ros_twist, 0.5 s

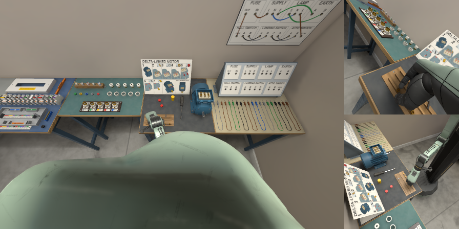R 424 298 38, 0 0 -100, 74 67 0, 7, tips 19 37 149, 21 75 150, 8 52 90, -13 48 80. Base. Camera 92 20 914, 46 15 -88, 31 -95 0

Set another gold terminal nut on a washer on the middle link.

twist: {linear: {x: 0.011, y: 0.013, z: -0.026}, angular: {x: 0.00, y: 0.00, z: 0.02}}
gripper: {position: 0.007}
thumb: {thumb_x: 0.000, thumb_y: 0.000, thumb_z: 0.000}
index: {index_x: 0.000, index_y: 0.000, index_z: 0.000}
middle: {middle_x: 0.000, middle_y: 0.000, middle_z: 0.000}
ring: {ring_x: 0.000, ring_y: 0.000, ring_z: 0.000}
cmd_vel: {linear: {x: 0.000, y: 0.000}, angular: {z: 0.000}}
